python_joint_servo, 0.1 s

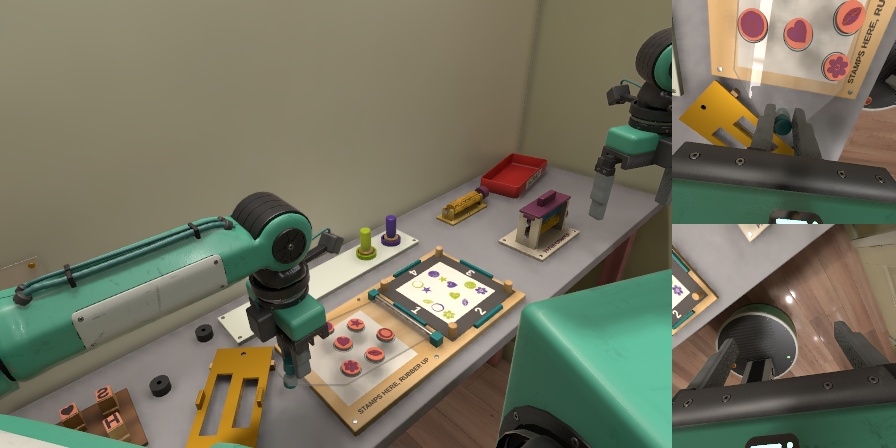R joints 106 61 -88 122 -75 99 -117, 465 -274 177, 0 0 -100, 0 -100 0, 110. L joints 94 66 -92 134 92 -89 2, 418 268 70, 1 -1 -100, -91 -41 -1, 20. Torso joints 504. Camera 2 282 518, 84 -17 -51, -24 -97 -7
right.servo_j([1.844, 1.057, -1.531, 2.125, -1.309, 1.733, -2.049])
right.gripper.move(0.110)
left.servo_j([1.648, 1.147, -1.607, 2.332, 1.607, -1.555, 0.036])
left.gripper.move(0.020)
torso.move(0.504)

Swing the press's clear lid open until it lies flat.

right.servo_j([1.844, 1.057, -1.531, 2.128, -1.310, 1.732, -2.046])
left.servo_j([1.597, 1.157, -1.635, 2.336, 1.550, -1.534, 0.034])
left.gripper.move(0.017)
